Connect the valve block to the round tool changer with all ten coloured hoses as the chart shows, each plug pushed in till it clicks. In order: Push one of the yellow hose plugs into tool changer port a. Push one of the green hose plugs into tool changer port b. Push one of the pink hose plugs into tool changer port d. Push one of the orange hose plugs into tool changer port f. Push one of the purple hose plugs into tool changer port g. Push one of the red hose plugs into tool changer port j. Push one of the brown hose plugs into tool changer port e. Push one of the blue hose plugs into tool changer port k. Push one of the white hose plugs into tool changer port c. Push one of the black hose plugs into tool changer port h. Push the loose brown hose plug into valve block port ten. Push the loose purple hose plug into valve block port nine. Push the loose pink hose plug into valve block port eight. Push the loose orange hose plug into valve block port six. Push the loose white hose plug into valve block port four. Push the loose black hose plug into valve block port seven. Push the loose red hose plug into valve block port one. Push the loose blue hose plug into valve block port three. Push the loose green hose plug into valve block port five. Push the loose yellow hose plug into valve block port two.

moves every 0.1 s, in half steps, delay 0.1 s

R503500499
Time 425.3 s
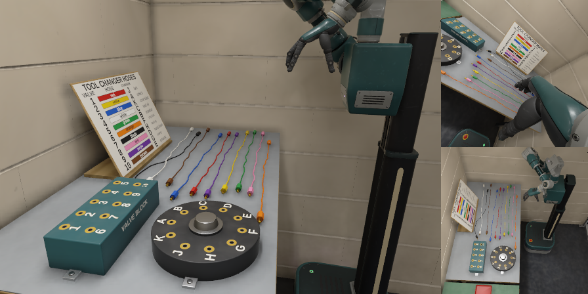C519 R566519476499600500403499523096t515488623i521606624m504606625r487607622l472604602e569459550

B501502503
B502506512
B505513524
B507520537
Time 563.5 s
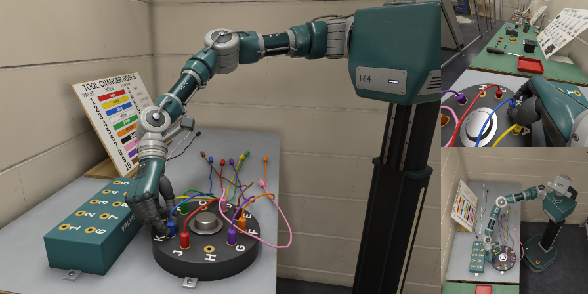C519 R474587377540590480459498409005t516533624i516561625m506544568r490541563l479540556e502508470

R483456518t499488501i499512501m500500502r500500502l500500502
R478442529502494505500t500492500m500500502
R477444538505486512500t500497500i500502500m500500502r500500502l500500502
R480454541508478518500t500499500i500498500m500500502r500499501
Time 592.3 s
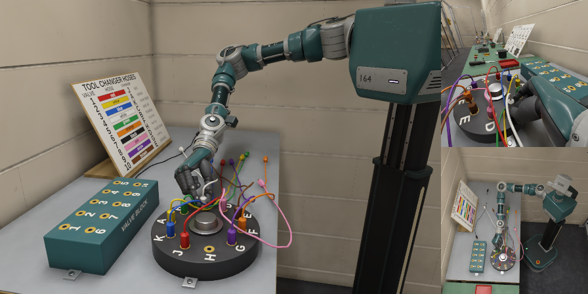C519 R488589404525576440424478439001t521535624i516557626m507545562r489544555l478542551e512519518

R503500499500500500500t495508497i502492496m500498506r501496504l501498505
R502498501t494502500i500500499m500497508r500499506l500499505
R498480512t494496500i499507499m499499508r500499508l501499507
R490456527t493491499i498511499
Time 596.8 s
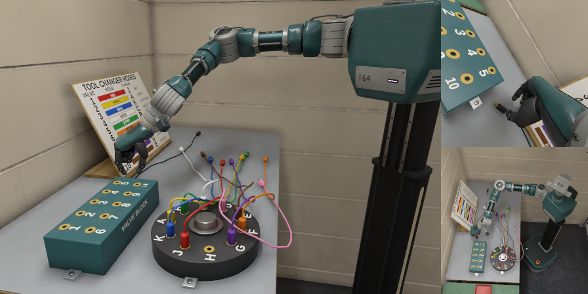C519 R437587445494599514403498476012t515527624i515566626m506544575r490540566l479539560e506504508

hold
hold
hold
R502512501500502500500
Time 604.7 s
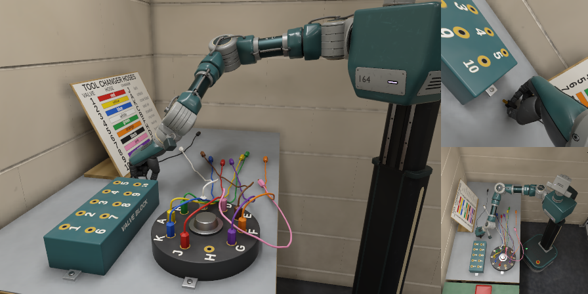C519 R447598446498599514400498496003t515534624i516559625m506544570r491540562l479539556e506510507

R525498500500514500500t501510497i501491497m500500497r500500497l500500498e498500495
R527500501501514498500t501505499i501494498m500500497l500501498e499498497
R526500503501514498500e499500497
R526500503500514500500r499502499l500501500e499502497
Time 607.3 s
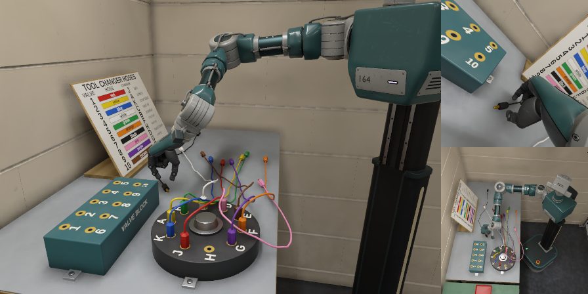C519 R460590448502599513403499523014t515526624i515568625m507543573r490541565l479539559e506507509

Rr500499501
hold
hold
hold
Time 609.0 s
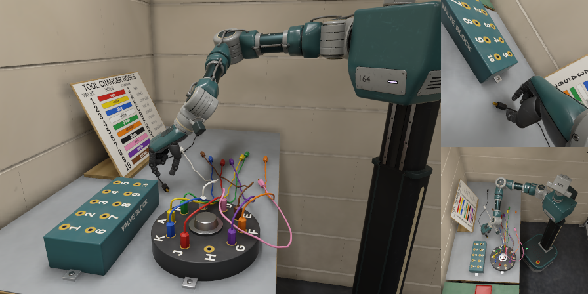C519 R460589447495599514402498478012t515527624i515566625m507543574r490540566l479539560e509505517

R505528496
R503538495499496502500
R504542497
R504536497
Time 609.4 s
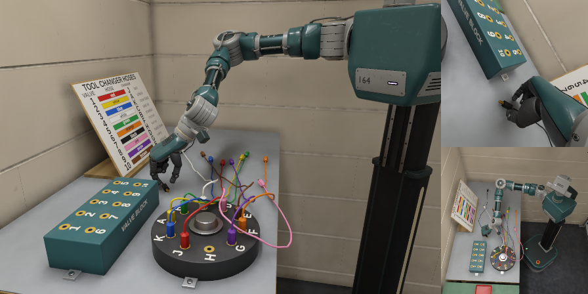C519 R460596446494599514404498471012t515527624i515566625m507543574r490540566l479539560e509507517

R503520499
hold
Ri500501500
Rt501499501
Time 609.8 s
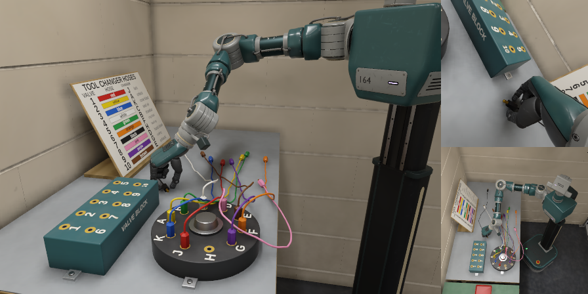C519 R460599446493599514404498471012t515527624i515566625m507543574r490540566l479539560e509509515

Rt501501500i500498500
R503502499t500504500i500496500
R503498499
Ri500495500
R505498498499502502500t500503500i500495500
R511496492499506502500t500503500i500495500
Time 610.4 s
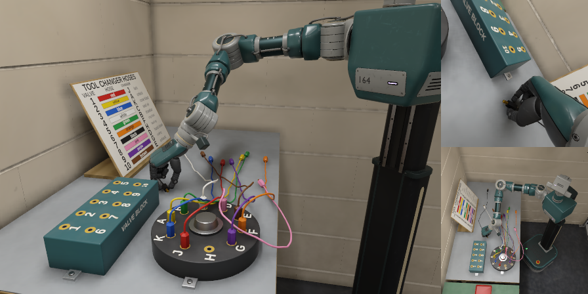C519 R460599446494599514404498471007t515531624i515563625m507543574r490540566l479539560e509509515

R517496486500510500500
R520496479500512500500t501502499i501496498r500500499l500500499
R522498480500514500500t501507498i501492497m500500497r500500497l500500498
R522498480500514500500t502511497i502489496l501500497
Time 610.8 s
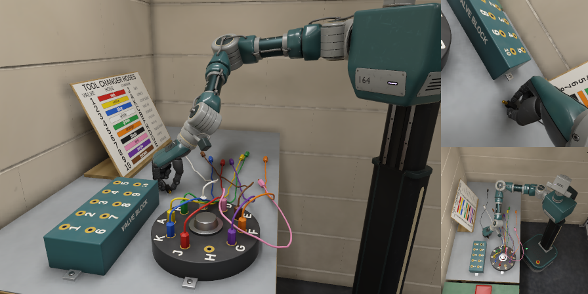C519 R463598442494599513402497479005t515531624i516560625m507543574r490540566l479539560e507511512

R522500480500514500500t501511497i502491497m500500497r500500497
R520500479500514500500m500500497r500500497l501501497e491504470
R520498479501514498500i501491497m500500497r500500497
R520498479503514499500m500500497r500500497l500500498
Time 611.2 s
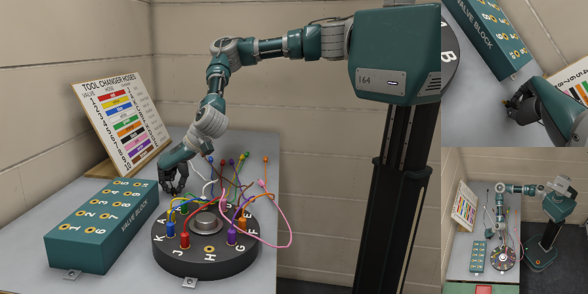C519 R467598438496599514401498489003t515533624i516559625m507544570r490540562l479540556e506512507

R522500480500514500500m500500497r500500497l500500498
R518498483500514500500
R517498486500512500500m500500497r500501497l500501498
R512500491
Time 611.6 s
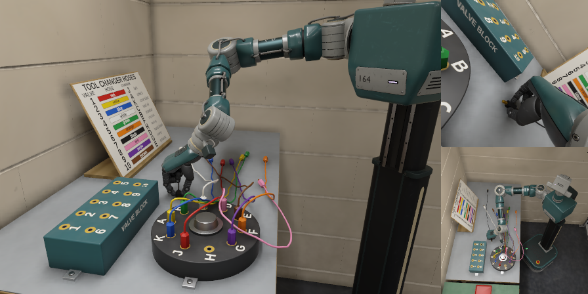C519 R471598435498599514400498499003t515533624i516559625m507544567r490540559l479540554e505513503

Rt500508498i501493498
Rt500503499i500498499m500500501r500500501
Rt500499500i500501500l500499501
Rt500498500i500501500r500499501
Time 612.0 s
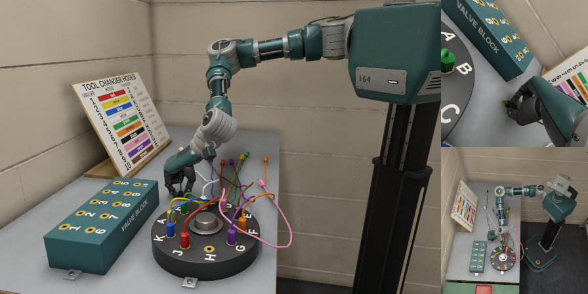C519 R472599434498599514400498501004t515532624i516560625m507544566r491541558l479541552e505514501

Rt500498500i500501500
Rt501498500i500502500
Rt500496500i499506500m500500502r500500501l500500501
Rt500496500m500499503r500500503l500500502
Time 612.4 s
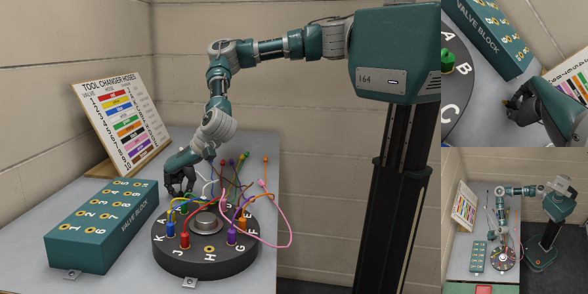C519 R472599434498599514400498501008t515530624i516562625m507544566r491540558l478540553e505514501

Rm500498504r500500504
Ri500502500m499499504r500499503l500500502
R503494499r500500502
R503476499m500500502r500500502l500500502
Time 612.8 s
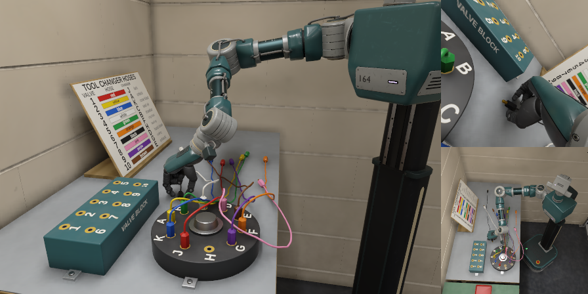C519 R472598434498599514400498501013t515526624i515567625m506542572r491539563l478540556e505514501

R503454499m500501502
R503446499r499501503l501499503e499472511
R503452499e498470508
R503472499m500501501l501500502e499484502
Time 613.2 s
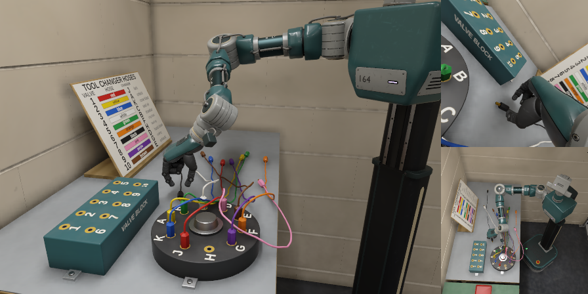C519 R472588434498599514400498501014t515526624i515568625m506543573r490540566l479539559e504508504

Re501498503
hold
hold
hold
hold
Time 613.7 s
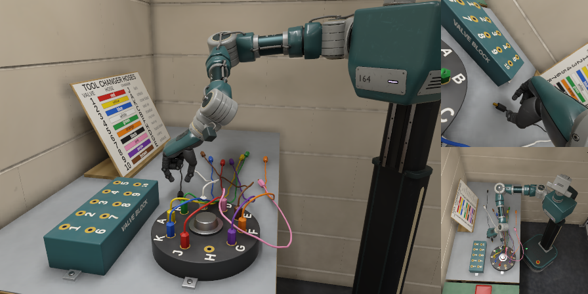C519 R472587434498599514400498501014t515526624i515568625m506544574r490541566l479539560e505508504

R503474499t500501500i500499500
R503446499t501506499i501494499m500500498r500500498l500500498
R503420499t500501500i500499500m499500500r500499500l500500499
R503406499t500499501i500501501m500500501l500500501e502458513
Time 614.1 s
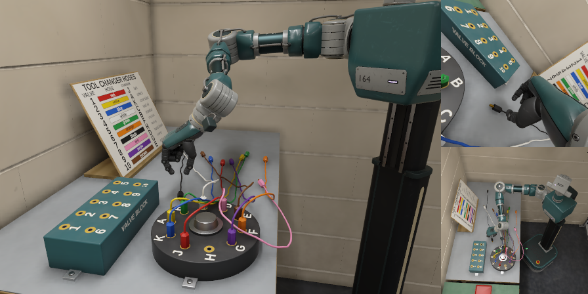C519 R472577434498599514400498501010t516529624i516564625m506544573r490540565l479539558e505504506

R501400498i499503501r500500501l500500501
R502404496
R503422499
R503444499e503474506
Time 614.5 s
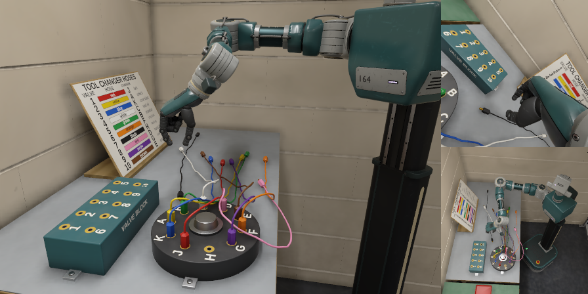C519 R472557434498599514400498501014t515527625i515567626m507544574r490540566l478539560e506495509

R503470499
hold
R503498499
hold
hold
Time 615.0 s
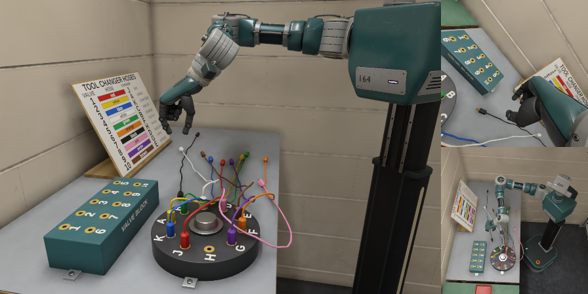C519 R472554434498599514400498501014t515527625i515567626m507544574r490540566l478539560e506493509

R503504499
R504518497e500518500
R504534497e500536500
R503542499e500544500
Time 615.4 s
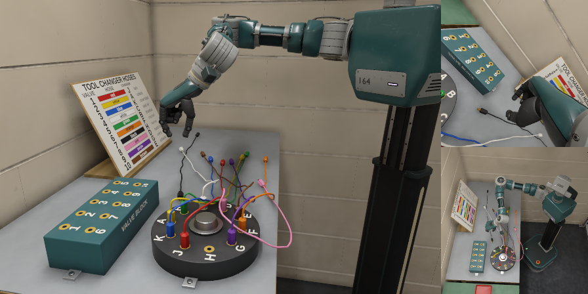C519 R472558434498599514400498501014t515527625i515567626m507544574r490540566l478539560e506497509

R502542501e500542500
R503536499e500536500
R503522499e502530501
hold
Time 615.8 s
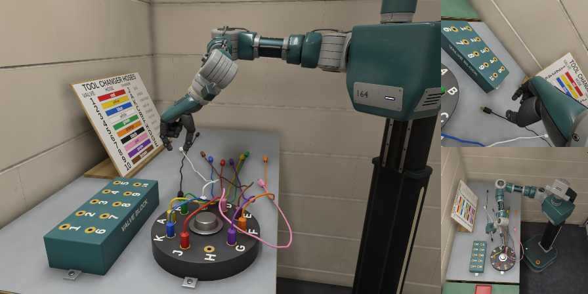C519 R472566434498599514400498501014t515527625i515567626m507544574r490540566l478539560e506505509

hold
hold
hold
hold
R498498495496492503500t500498500i500502500
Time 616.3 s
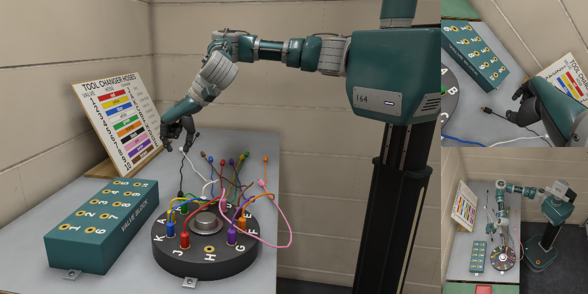C519 R472566434498599514400498501014t515527625i515567626m507544574r490540566l478539560e506505509

R494494490492484507500
R490490485490476510500
R488490484487470511500t500499500
R489492483488466514500
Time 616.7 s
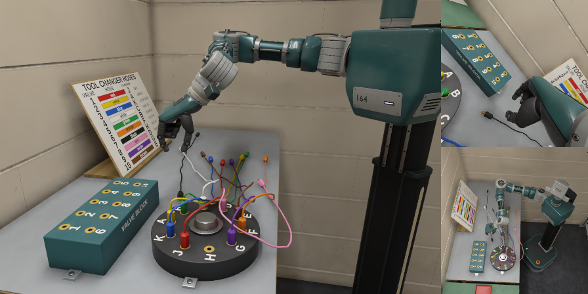C519 R470565432493599509401494491016t515525625i515569626m507544575r490540566l478539560e507506512

R488492484489466517500
R488492484490466518500
R490490485492468519500
R492492486494468519500e514504528
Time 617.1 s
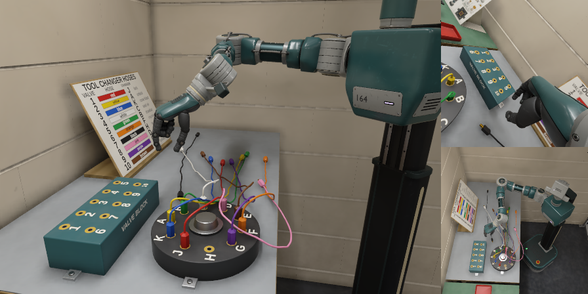C519 R466563428481598498408481467017t515525625i515569626m507544575r490540566l478539560e510508519

R492492489494468519500e515504526
R492492489496468520500e514506524
R494492490497468521500
R494492490497468523500
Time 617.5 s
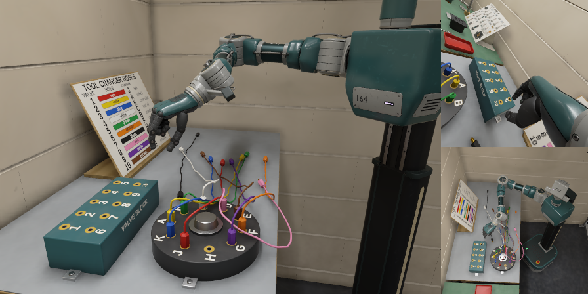C519 R463561425466593488424465444017t515525625i515569626m507544575r490540566l478539560e514509526

R496494491499468522500
R498494492501468523500
R499496493501470523500
R498496495501470523500
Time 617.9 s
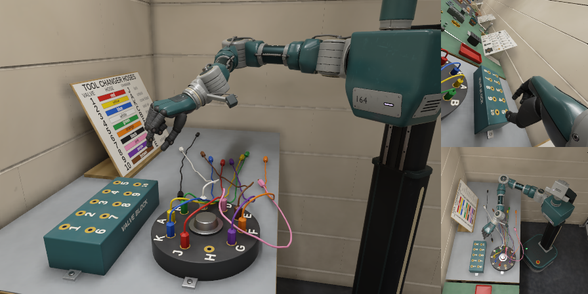C519 R461559423455586479447454429017t515525625i515569626m507544575r490540566l478539560e516511530

R500496496501470523500
R503498495504470523500
R502498496504470523500
R502500496504470523500
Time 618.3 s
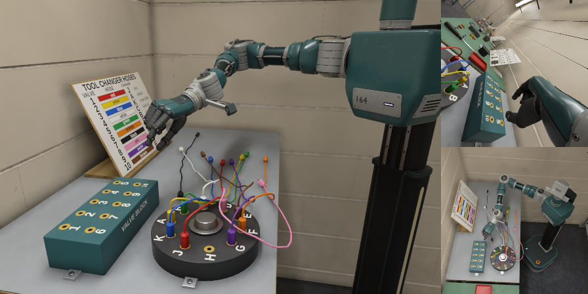C519 R460559421446578470473449418017t515525625i515569626m507544575r490540566l478539560e518513533

R504502497505470525500
R504502497505470525500
R504504500505472523500
R504504500505472523500
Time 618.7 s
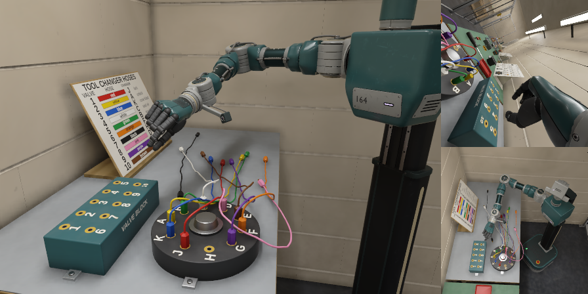C519 R460559421440569460501450413017t515525625i515569626m507544575r490540566l478539560e520516534

R506504501505470523500
R506506501506470522500
R506508501508470523500
R508510502508470523500
